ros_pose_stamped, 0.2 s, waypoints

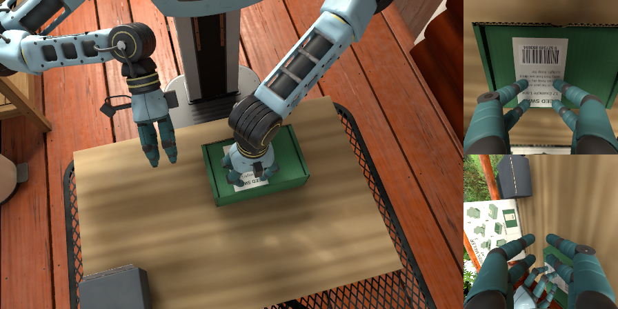R 465 -196 903, 71 1 -70, -70 7 -71, 15, tips 19 -16 131, 19 16 131, -19 16 131, -19 -16 131. L 515 -28 831, 2 0 -100, -2 100 0, 36, tips 19 26 131, 19 -26 131, -19 -25 131, -19 26 131. Base. Camera 773 -133 1560, -39 10 -92, 24 97 0
right_pose: {position: {x: 0.4650, y: -0.1962, z: 0.9030}, orientation: {x: -0.632, y: 0.672, z: -0.260, w: 0.286}}
right_gripper: {position: 0.0153}
right_thumb: {thumb_x: 0.0187, thumb_y: -0.0158, thumb_z: 0.1309}
right_index: {index_x: 0.0186, index_y: 0.0158, index_z: 0.1310}
right_middle: {middle_x: -0.0186, middle_y: 0.0161, middle_z: 0.1313}
right_ring: {ring_x: -0.0186, ring_y: -0.0161, ring_z: 0.1308}
left_pose: {position: {x: 0.5153, y: -0.0275, z: 0.8308}, orientation: {x: -0.012, y: 1.000, z: 0.001, w: 0.009}}
left_gripper: {position: 0.0361}
left_thumb: {thumb_x: 0.0189, thumb_y: 0.0259, thumb_z: 0.1310}
left_index: {index_x: 0.0186, index_y: -0.0264, index_z: 0.1311}
left_middle: {middle_x: -0.0186, middle_y: -0.0248, middle_z: 0.1310}
left_ring: {ring_x: -0.0186, ring_y: 0.0261, ring_z: 0.1311}
base: {forward: 0.0000, left: 0.0000, turn_left: 0.000}

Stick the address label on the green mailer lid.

right_pose: {position: {x: 0.4665, y: -0.1965, z: 0.9020}, orientation: {x: -0.632, y: 0.672, z: -0.259, w: 0.286}}
right_gripper: {position: 0.0155}
right_thumb: {thumb_x: 0.0187, thumb_y: -0.0159, thumb_z: 0.1316}
right_index: {index_x: 0.0186, index_y: 0.0156, index_z: 0.1309}
right_ring: {ring_x: -0.0186, ring_y: -0.0168, ring_z: 0.1316}
left_pose: {position: {x: 0.5145, y: -0.0263, z: 0.8222}, orientation: {x: -0.007, y: 0.999, z: 0.006, w: 0.036}}
left_gripper: {position: 0.0365}
left_thumb: {thumb_x: 0.0189, thumb_y: 0.0258, thumb_z: 0.1311}
left_index: {index_x: 0.0186, index_y: -0.0261, index_z: 0.1312}
left_middle: {middle_x: -0.0186, middle_y: -0.0351, middle_z: 0.1338}
left_ring: {ring_x: -0.0186, ring_y: 0.0308, ring_z: 0.1328}
base: {forward: -0.0001, left: -0.0002, turn_left: 0.000}
